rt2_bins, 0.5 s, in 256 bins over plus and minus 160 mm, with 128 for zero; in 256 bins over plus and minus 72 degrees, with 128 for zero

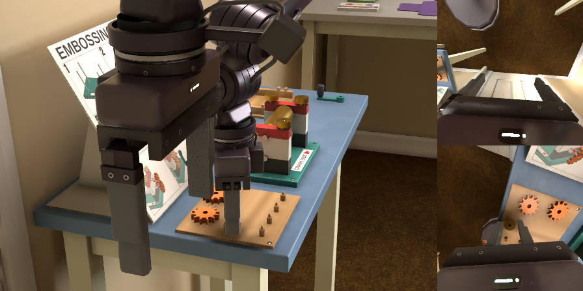R 518 53 28, 0 0 -100, 38 -93 0, 33. L 433 420 242, 0 0 -100, 0 100 0, 110. Base. Camera 239 812 484, 34 -86 -39, -93 -35 -2

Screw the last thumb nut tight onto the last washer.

0 128 128 124 129 128 128 215 128 128 128 128 128 128 0 128 128 128
